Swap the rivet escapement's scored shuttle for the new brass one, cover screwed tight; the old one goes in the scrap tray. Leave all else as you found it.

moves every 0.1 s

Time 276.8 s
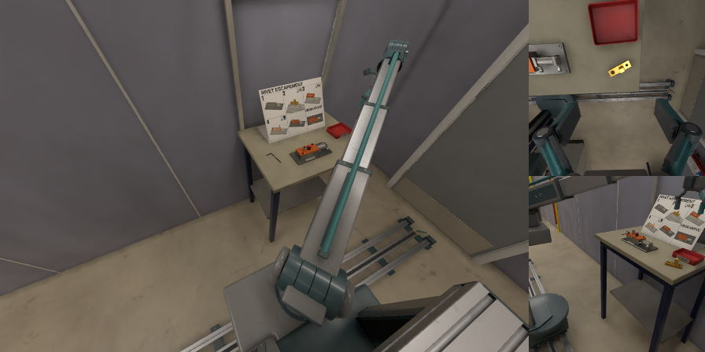C550 R634615462500600500590500543096e622565441

hold
B500505500
B500518500
B500534500
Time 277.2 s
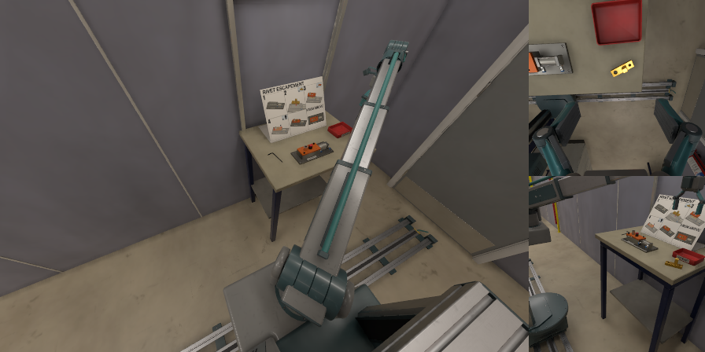C551 R632616461500600500590500543096e621565440

B500546500
B500549499
B500544499
B499531500
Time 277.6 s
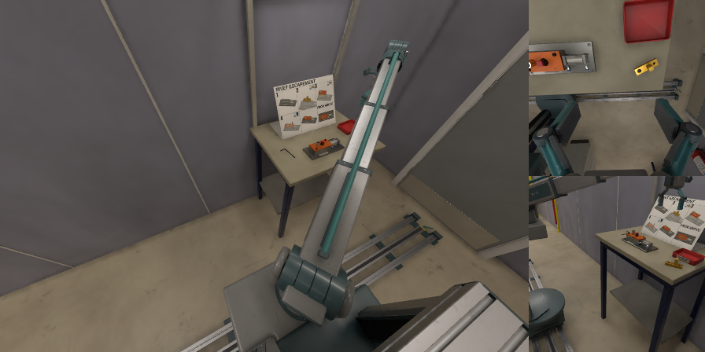C550 R632614466500600500590500543096e623565446

B499514500
hold
hold
hold
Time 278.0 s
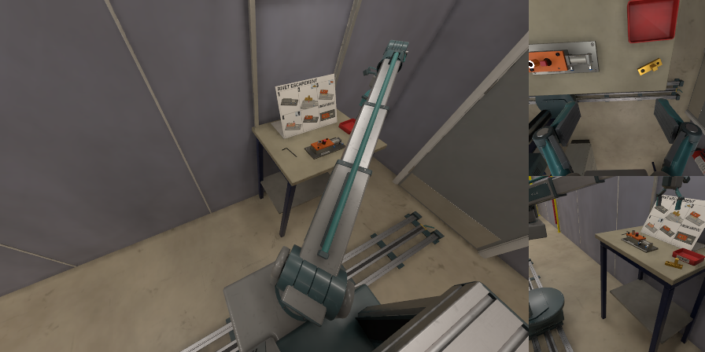C550 R635613465500600500590500543096e623563444

hold
hold
hold
hold
R493505499500516500460
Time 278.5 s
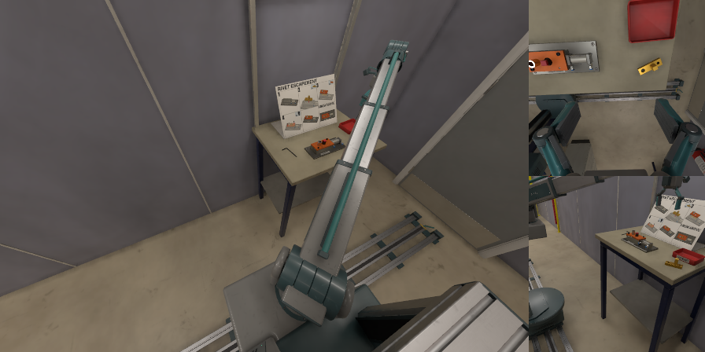C551 R632616465500600500590500543096e620566444

R486511498500532500460
R479516497500546500460
R476518496500553500460
R475519496500556500460
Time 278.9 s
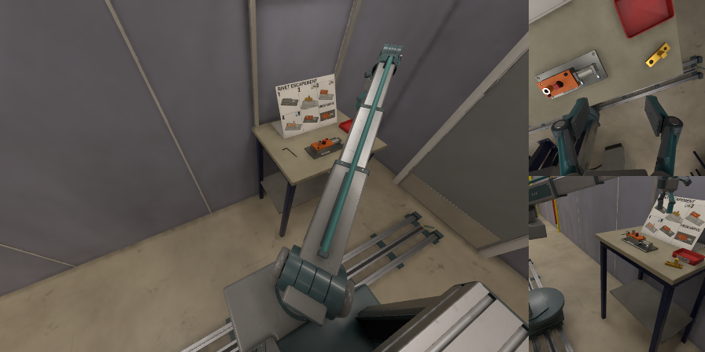C551 R627620464500600500600500503068e615570443

R474519496500558500460
R473519496500558500461
R474519496500558500500
R475520496500558500500
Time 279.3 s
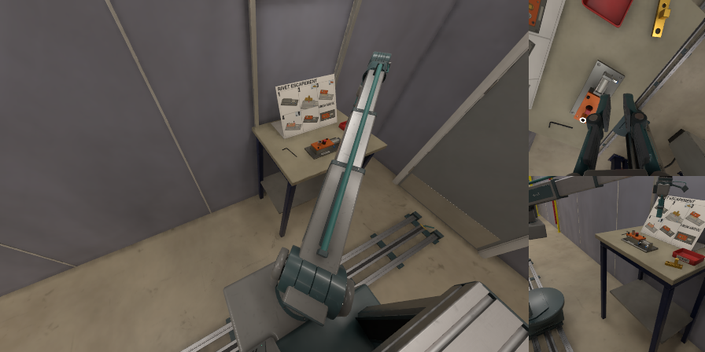C551 R618626463500600500582500443015e608576441

R475520496500558500500
R474521496500559500500
R475521495500559500500
R475520495501559500500
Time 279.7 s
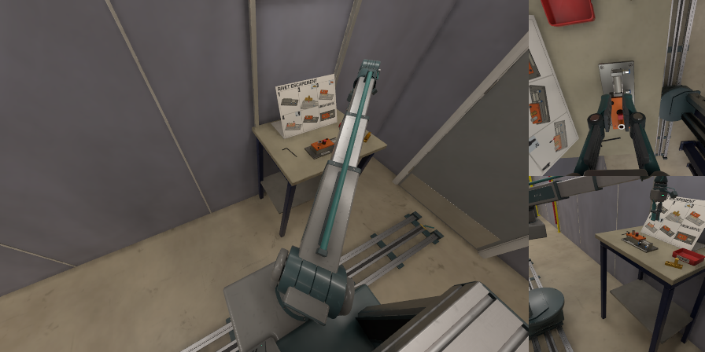C551 R610633461500600500532500405015e600582439

R476520495501558500500
R476521495501558500500
R477522495500558500500
R477522495500558501500
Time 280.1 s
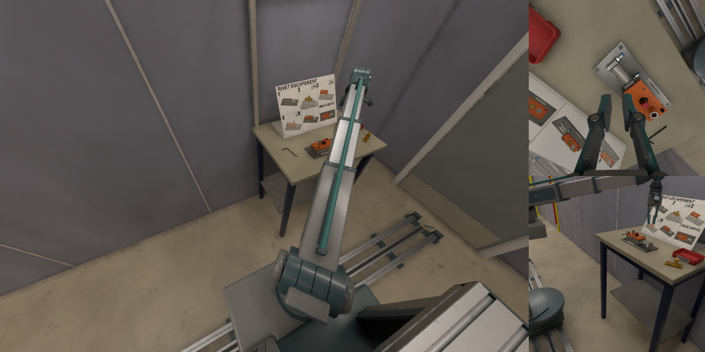C551 R602640460501600500469500405015e593588437

R476522495500558500500
R476522495500558500500
R477523495500558500500
R479522496500556500500
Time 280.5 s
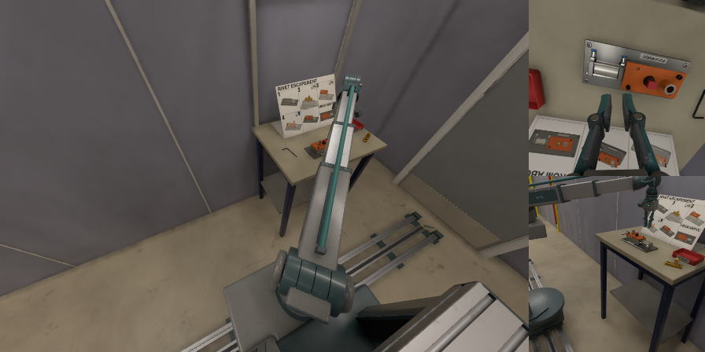C551 R595647458500600500418500443015e586594435

R481520496501550500500
R487514498501535500500
R493508498500520500500
hold
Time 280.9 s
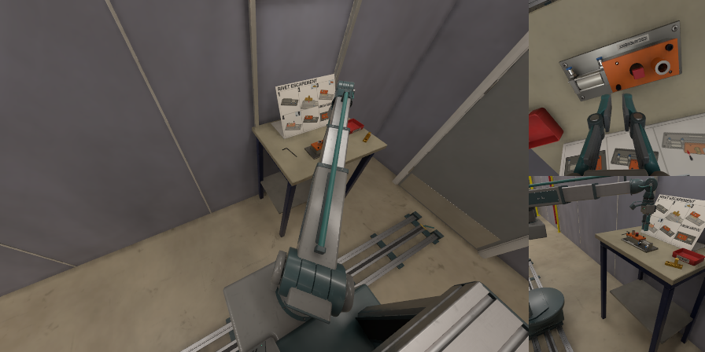C551 R590652457501600500401501483015e582599434

hold
R500500500
hold
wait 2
R500507500
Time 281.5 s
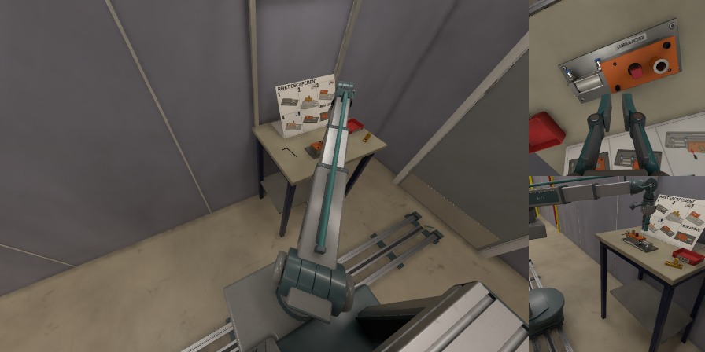C551 R590652457500600500401500486015e582599434

R500514500
R499520500
R499521500
R499520499501500500500
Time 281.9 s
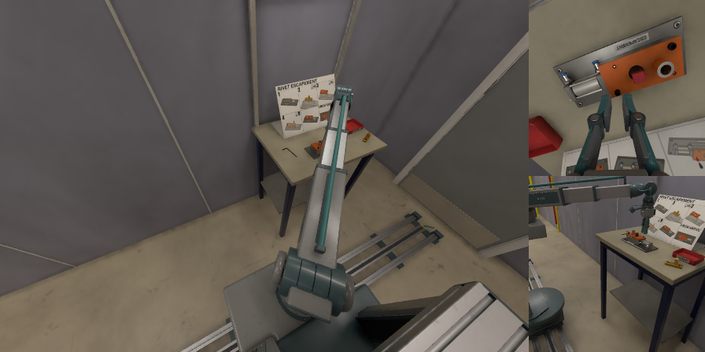C551 R590657457500600500401500486015e582603434

R499519499
R500514499
R500509500
hold
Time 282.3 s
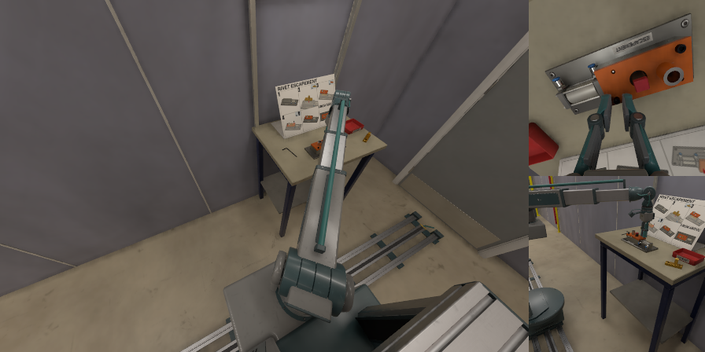C551 R590662457500600500401500486015e582608433

R500502500500500500492
R500501500500499500500
R500500500500495500500
R500500500500475500500
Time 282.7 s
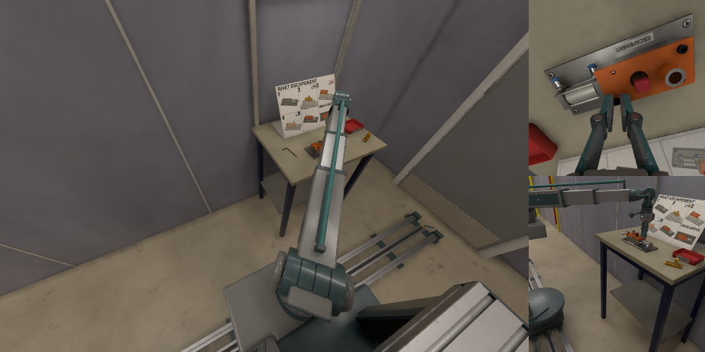C551 R590663457500600500401500484009e582608433

R500500500500452500500
R500500500500433500497
R500500500500424500500
R500500500500421500500
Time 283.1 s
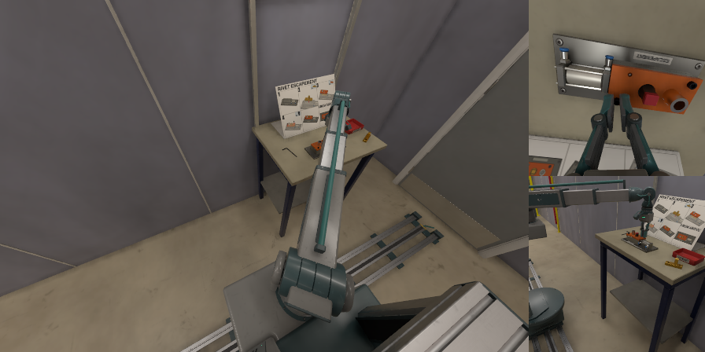C551 R590663457500600501428500431008e582608433

R500500500500420500500
R500500500500419500500
R500500500500419499500
R500500500500419499500
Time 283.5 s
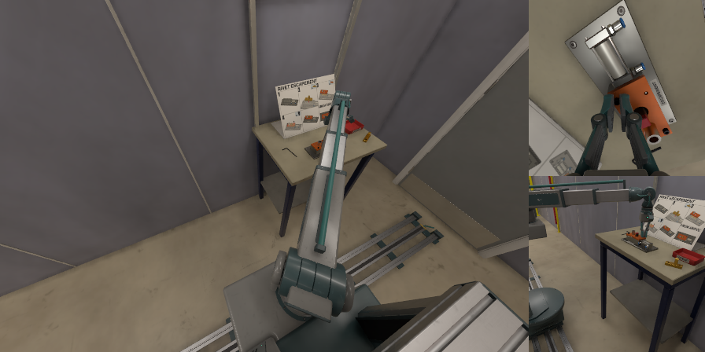C551 R590663457500600501508501400008e582608433

R500500500500419499500
R500500500500419500500
R500500500500419500500
R500500500500419500500
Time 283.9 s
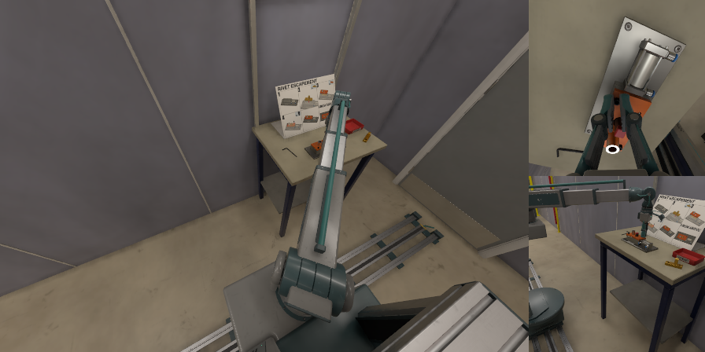C551 R590663457500600501582501443008e582608433

R500501500500419499500
R500501500500419499500
R500501500500419499500
R500501500500419499500
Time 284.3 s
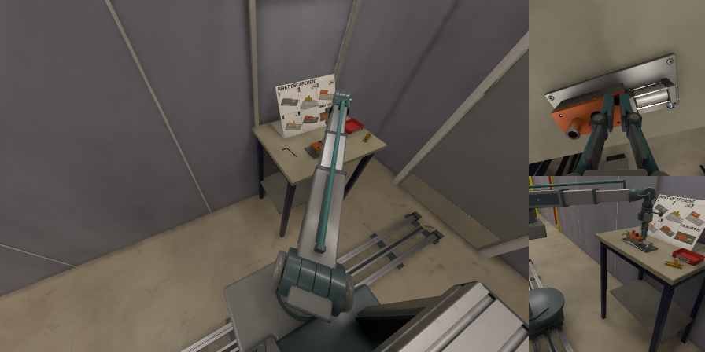C551 R590663457500600501596500529008e582608433

R500501500500419499500
R500501500500419500500
R500501500500419500500
R500501500500419500500
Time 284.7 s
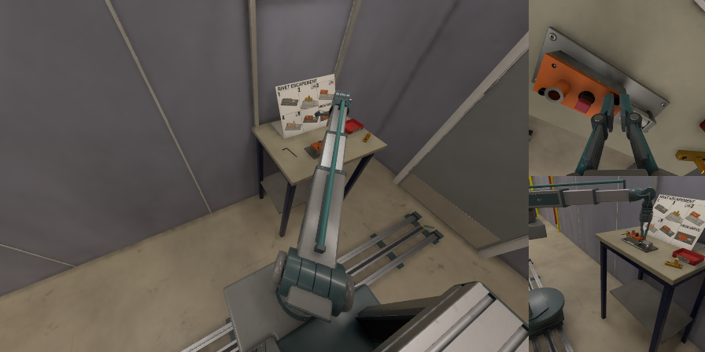C551 R590663457500600500548500588008e582608433

R500501500500419499500
R500501500500419499500
R500501500500422499500
R500501500500442500500
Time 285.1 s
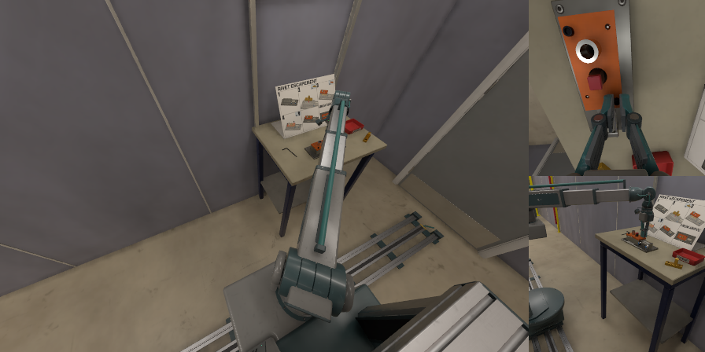C551 R590663457500600500453500588008e582608433

R500501500500469500507
R500501500500509500500
R500501500500543500500
R500501500500566500500
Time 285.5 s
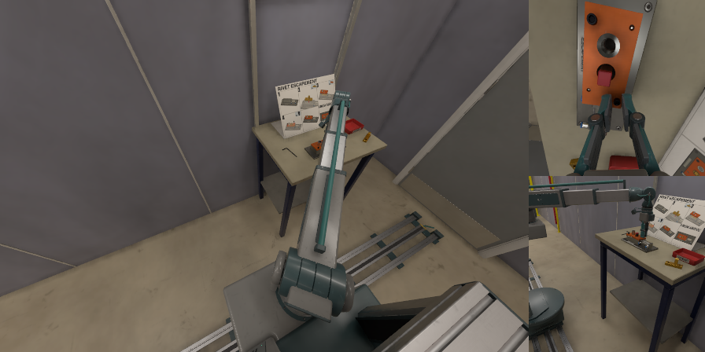C551 R590663457500600500438500579014e582608433

R500500500500577500500
R500500500500580500500
R500500500500581500500
R500500500500582500500
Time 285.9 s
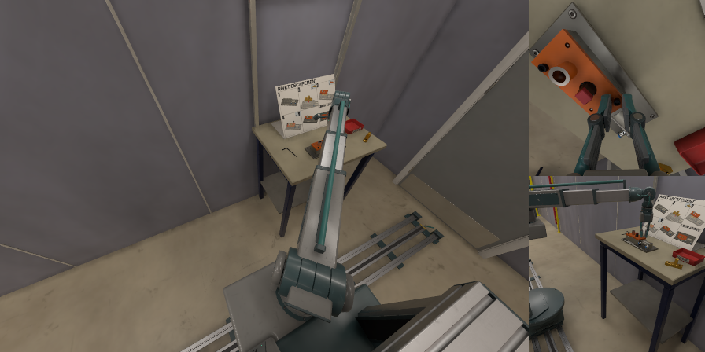C551 R590663457500600500526500596015e582608433

R500500500500582500500
R500500500500582500500
R500500500500582501500
R500500500500582501500
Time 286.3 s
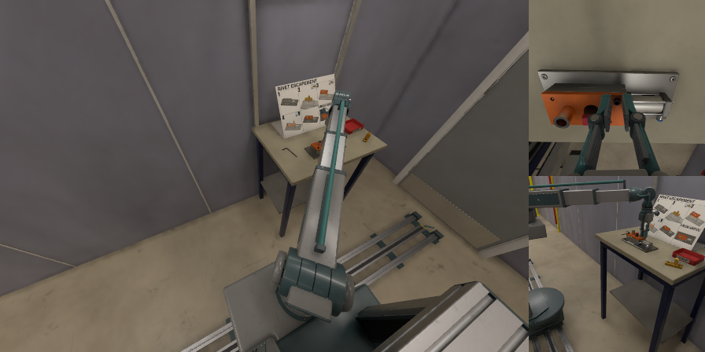C551 R590663457500600500587500549015e582608433

R500500500500581500500
R500500500500581500500
R500500500500581500500
R500500500500582500500
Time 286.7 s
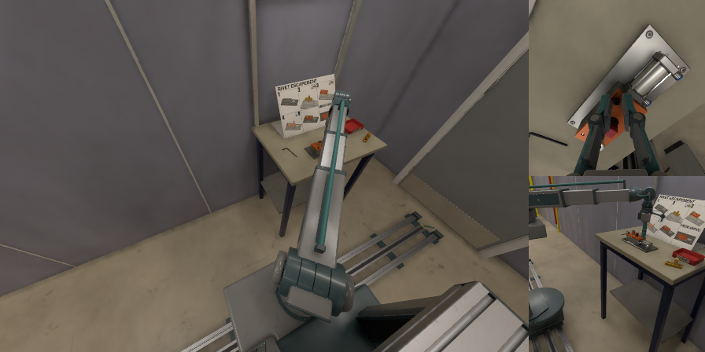C551 R590663457500600500588500453015e582608433

R500500500500582500500
R500500500500582500500
R500500500500582500500
R500500500500582500500
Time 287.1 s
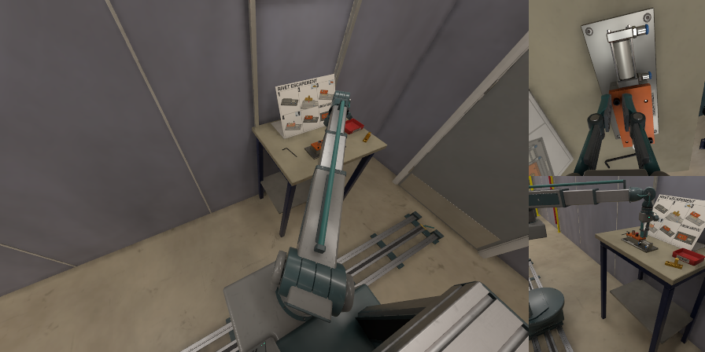C551 R590663457500600500518500402015e582608433

R500500500500582500500
R500500500501582500500
R500500500501581500500
R500500500501581500500
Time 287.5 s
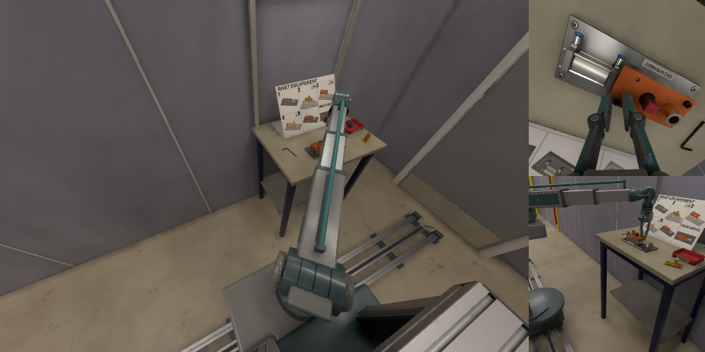C551 R590663457500600500434500425015e582608433

R500500500500577501492
R500500500500556501500
hold
R500500500500512500500
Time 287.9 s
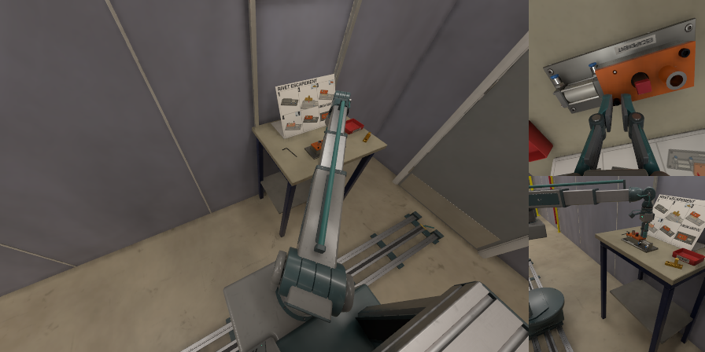C551 R590663457500600500401500483009e582608433

hold
hold
hold
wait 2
R500500500500475500500
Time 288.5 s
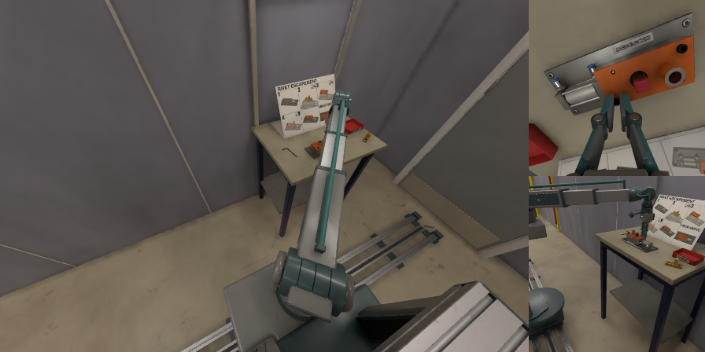C551 R590663457500600500401500486008e582608433

R500500500500450500500
R500500500499431500500
R500500500499423500500
R500500500500420500500
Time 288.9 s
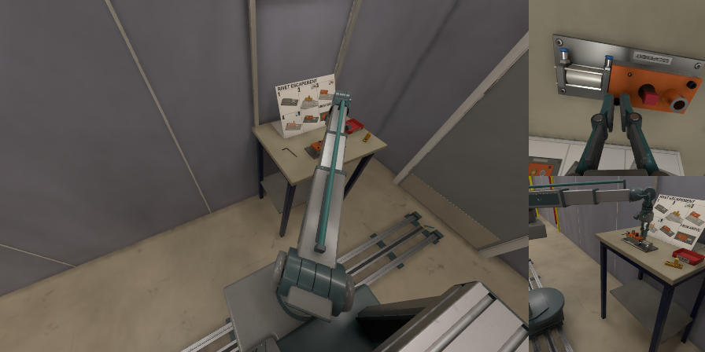C551 R590663457500600500421500439008e582608433

R500500500500419500500
R500501500500419500500
R500501500500419500500
R500501500500419500500
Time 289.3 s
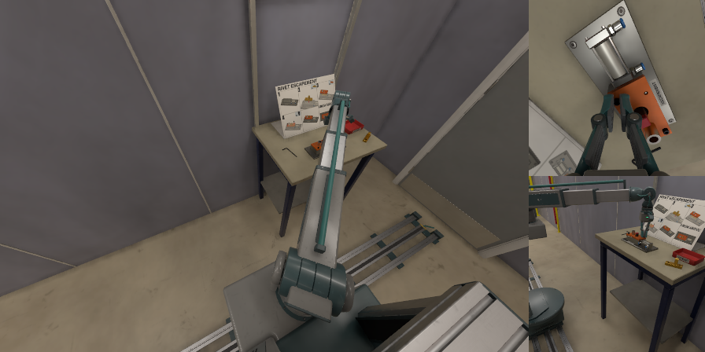C551 R590663457500600500508500400008e582608433

R500501500500419500500
R500501500500419500500
R500501500500419500500
R500501500500419500500
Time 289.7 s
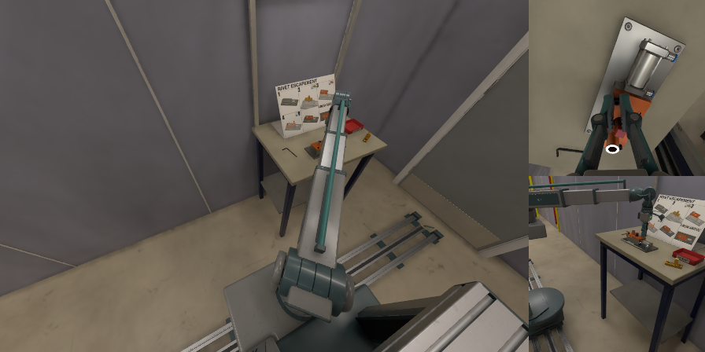C551 R590663457500600500583500444008e582608433

R500501500500419500500
R500501500500419500500
R500501500500419500500
R500501500500419500500
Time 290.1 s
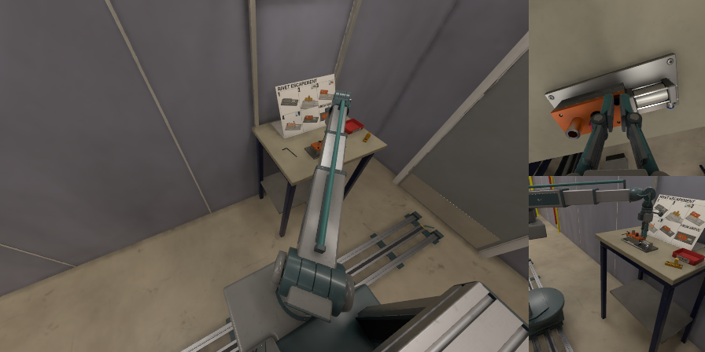C551 R590663457500600500596500529008e582608433

R500501500500419499500
R500501500500419499500
R500501500500419499500
R500501500500419500500
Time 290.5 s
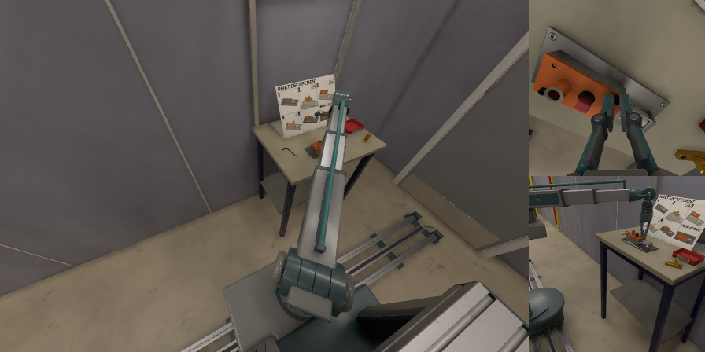C551 R590662457500600500538500593008e582608433

R500501500500419500500
R500501500500419500500
R500501500500423500500
R500501500500442500500
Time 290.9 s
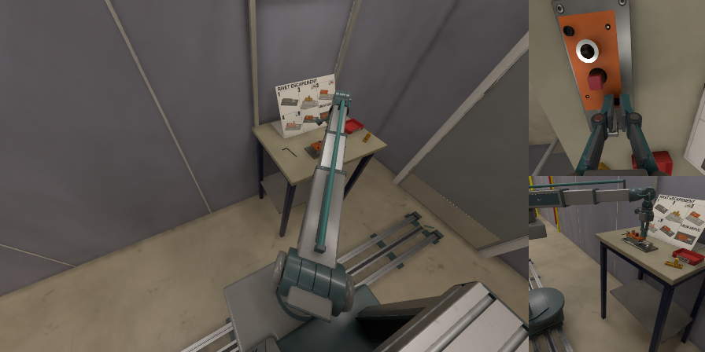C551 R590662457500600500462500592008e582608433

R500501500500470500507
R500501500500509500500
R500501500500543500500
R500501500500566500500
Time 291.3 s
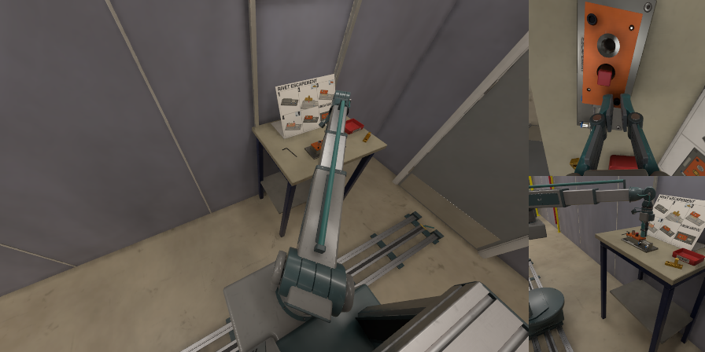C551 R590663457500600500445500583015e582608433

R500501500500577500500
R500500500500580500500
R500500500500581500500
R500500501500582500500
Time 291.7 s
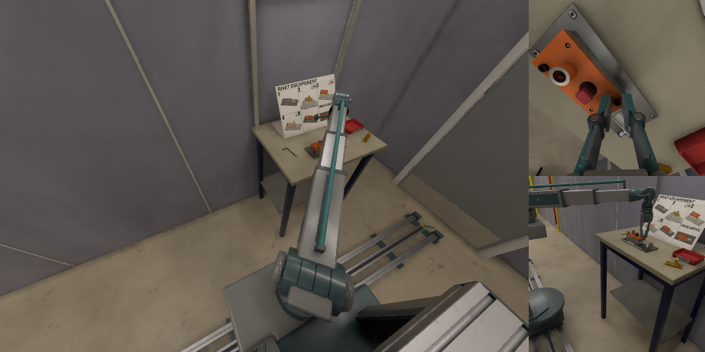C551 R590663457500600500526500596015e582608433

R500500500500582500500
R500500500500582500500
R500500500500582500500
R500500500500582500500
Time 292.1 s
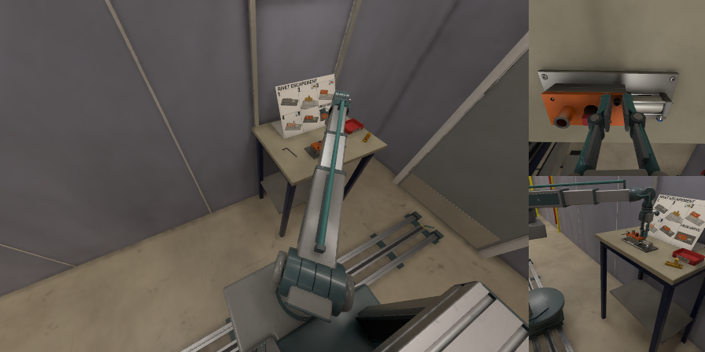C551 R590663457500600500592500539015e581608433

R500500500500581500500
R500500500500581500500
R500500500500581500500
R500500500500582500500
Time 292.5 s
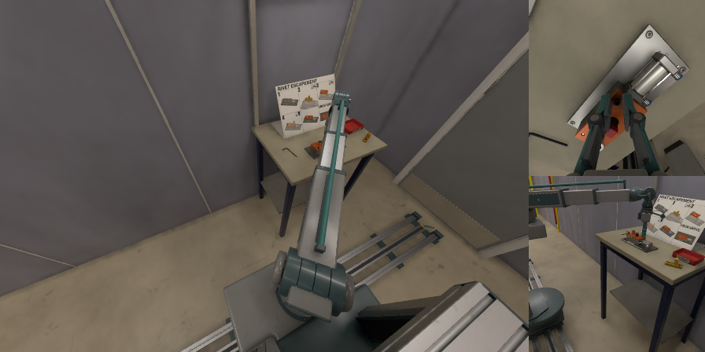C551 R590663457500600500588499453015e581608433

R500500500501582500500
R500500500501582500500
R500500500501582500500
R500500500500582500500
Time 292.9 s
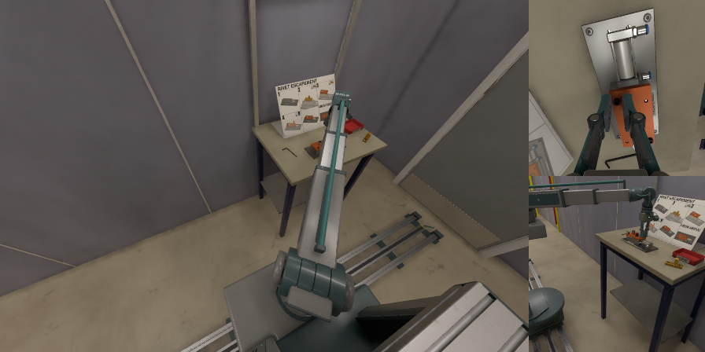C551 R590663457500600500518500402015e581608433

R500500500500582500500
R500500500500582500500
R500500500500581500500
R500500500500581500500
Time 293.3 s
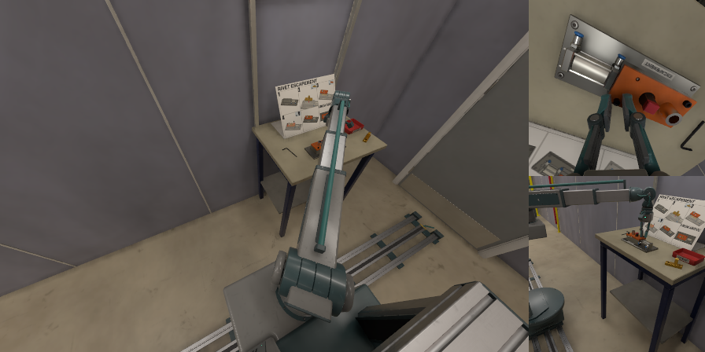C551 R590663457500600500434500425015e581608433

R500500500501577500492
R500500500501556500500
R500500500500527500500
R500500500500487500500
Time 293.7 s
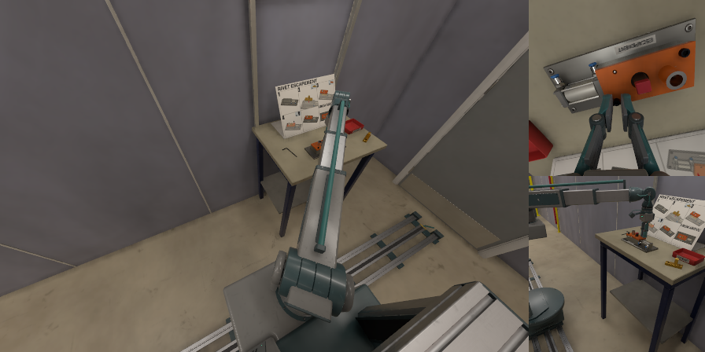C551 R590663457500600500402500482009e582608433

R500500500500455500500
R500500500500433500500
R500500500500424500497
R500500500500421500500
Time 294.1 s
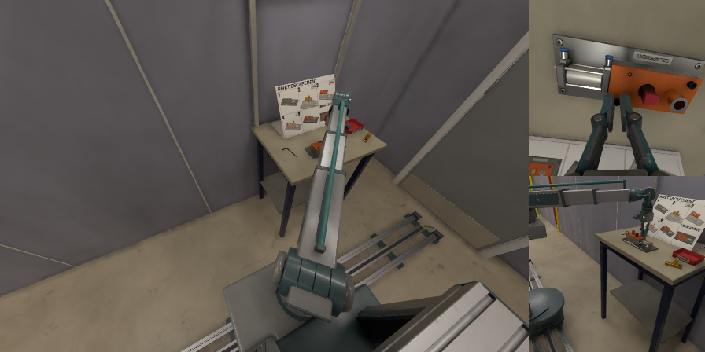C551 R590663457500600500428500431008e582608433

R500500500500420500500
R500500500500419500500
R500500500500419500500
R500500500500419500500
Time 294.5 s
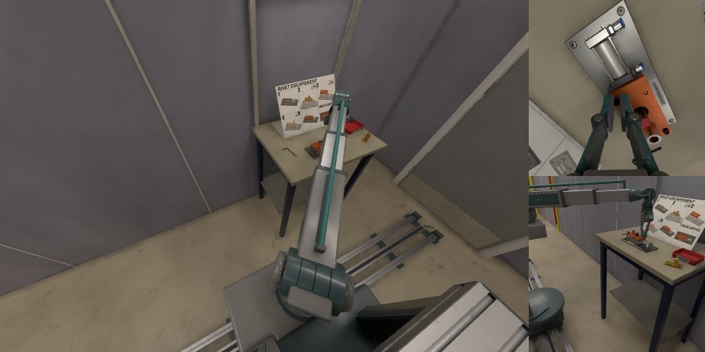C551 R590663457500600500497500400008e582608433

R500500500500419500500
R500501500499419500500
R500501500499419500500
R500501500500419500500
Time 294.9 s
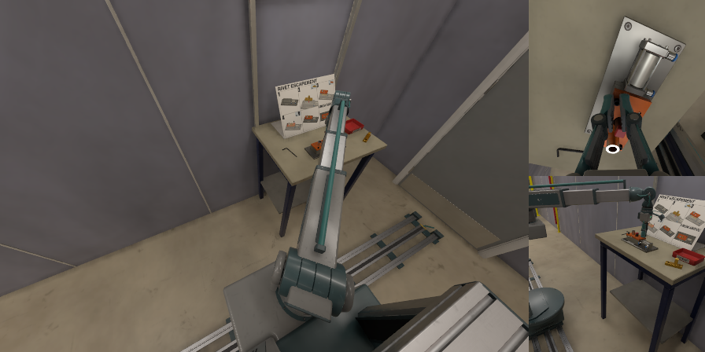C551 R590663457500600500582500443008e582608433

R500501500500419500500
R500501500500419500500
R500501500500419500500
R500501500500419500500
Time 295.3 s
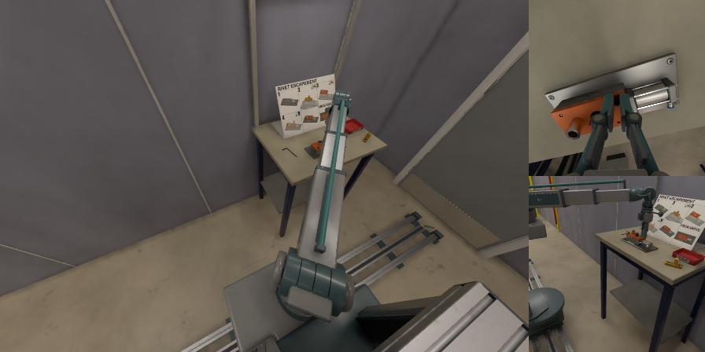C551 R590663457500600500598500518008e582608433

R500501500500419500500
R500501500500419500500
R500501500500419500500
R500501500500419500500
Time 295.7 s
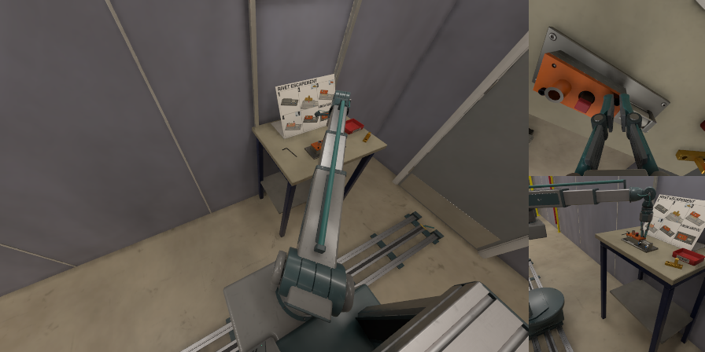C551 R590663457500600500538500592008e582608433

R500501500500419500500
R500501500500418500500
R500501500500423500500
R500501500500443500500
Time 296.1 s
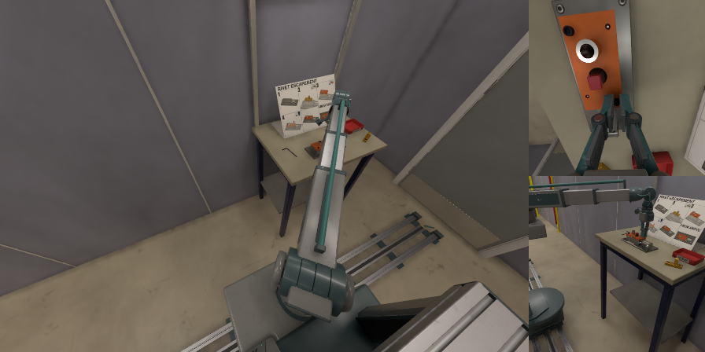C551 R590663457500600500453500588008e582608434

hold
hold
hold
hold
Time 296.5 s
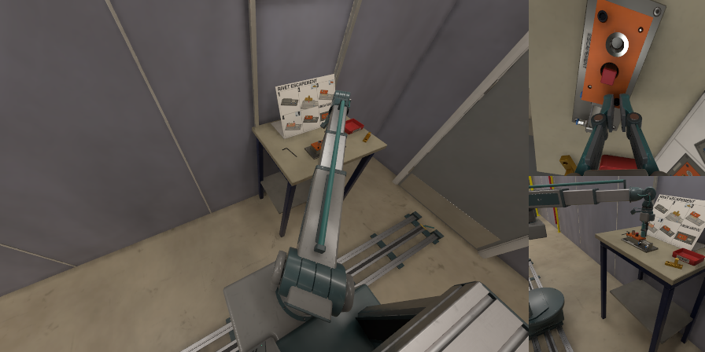C551 R590662457500600500430500571008e582608434

hold
R500501500500525500507
R500502500500550500500
R500502500500570500500
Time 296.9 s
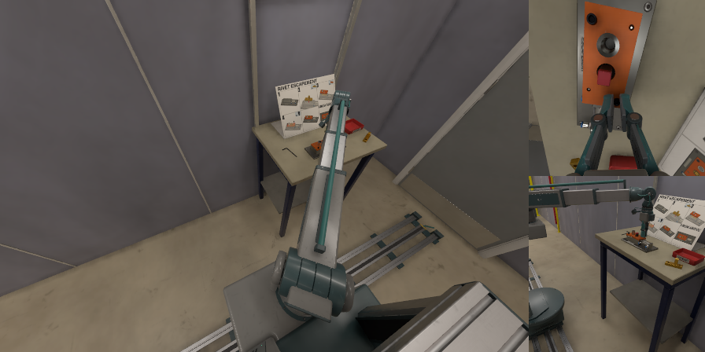C551 R590662457500600500445500584012e582608434

R500502500500578500500
R500500500501580500500
R500500500501581500500
R500500500500581500500
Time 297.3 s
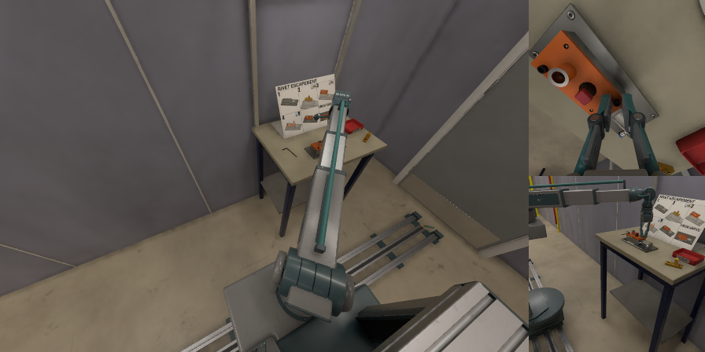C551 R590663457500600500528500596015e582608433

R500500500500581500500
R500500500500581500500
R500500500500581500500
R500500500500582500500
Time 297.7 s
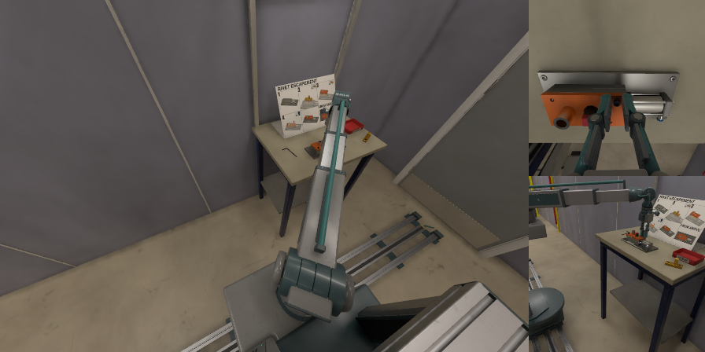C551 R590663457500600500592500538015e582608433

R500500500500582500500
R500500500500582500500
R500500500500581500500
R500500500500581500500
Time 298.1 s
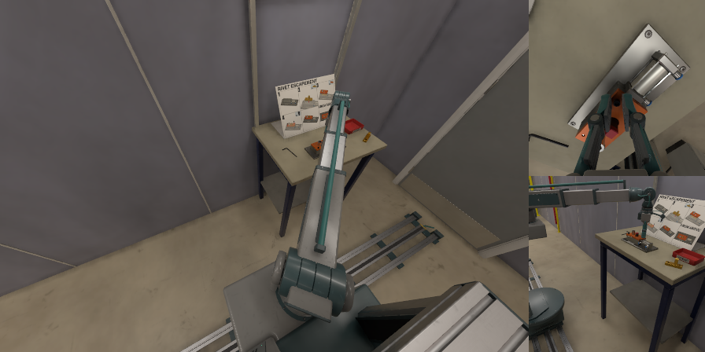C551 R590663457500600500587500451015e581608433

R500500500500581500500
R500500500501581500500
R500500500501581500500
R500500500501582500500
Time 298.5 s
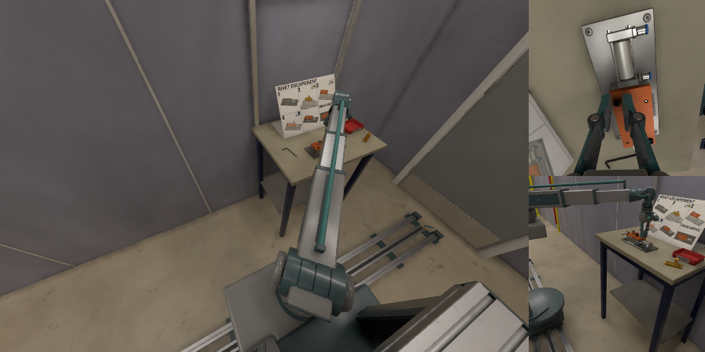C551 R590663457500600500528500404015e581608433

R500500500500582500500
R500500500500582500500
R500500500500581500500
R500500500501581500500
